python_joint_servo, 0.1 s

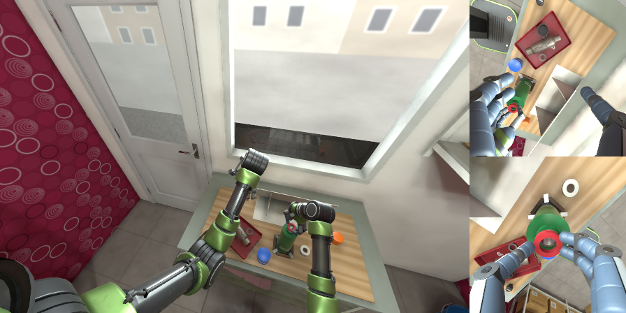R joints 8 2 110 25 -82 141, 519 -235 248, -1 -1 -100, -83 -56 1, 34, tips 0 -27 146, 12 24 146, -12 24 146. L joints -29 31 99 -24 -96 -151, 600 -16 415, 0 0 -100, 98 18 0, 93, tips 0 56 146, 12 -55 147, -12 -54 147. Torso joints 828. Base. Camera 119 5 1022, 75 6 -66, 8 -100 0
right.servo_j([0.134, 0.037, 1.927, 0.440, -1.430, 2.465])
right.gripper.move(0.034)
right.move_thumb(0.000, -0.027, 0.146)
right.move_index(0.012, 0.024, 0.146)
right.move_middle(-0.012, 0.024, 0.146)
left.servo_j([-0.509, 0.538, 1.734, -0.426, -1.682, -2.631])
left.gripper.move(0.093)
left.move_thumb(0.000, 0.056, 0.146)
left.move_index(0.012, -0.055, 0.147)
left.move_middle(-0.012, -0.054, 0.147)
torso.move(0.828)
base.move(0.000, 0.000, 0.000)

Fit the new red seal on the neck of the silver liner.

right.servo_j([0.137, 0.033, 1.923, 0.442, -1.423, 2.458])
right.gripper.move(0.019)
right.move_thumb(0.000, -0.019, 0.144)
right.move_index(0.012, 0.018, 0.145)
right.move_middle(-0.012, 0.019, 0.145)
